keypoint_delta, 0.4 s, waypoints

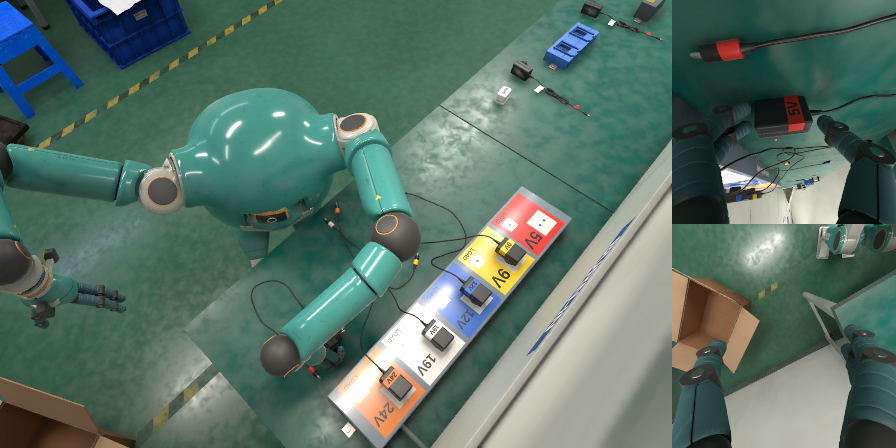R -532 840 293, 0 100 0, 96 0 28, 126, tips 0 -75 146, 12 74 147, -12 74 147. L -56 1009 289, 29 87 39, -58 -17 80, 73, tips 0 46 145, 12 -44 146, -12 -44 146. Base. Camera 1841, -3 86 50, 100 3 0

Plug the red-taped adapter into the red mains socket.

R500500500i500500500m500500500 L500500500513504482487496518t500488501i500510501m500510501 B500500500
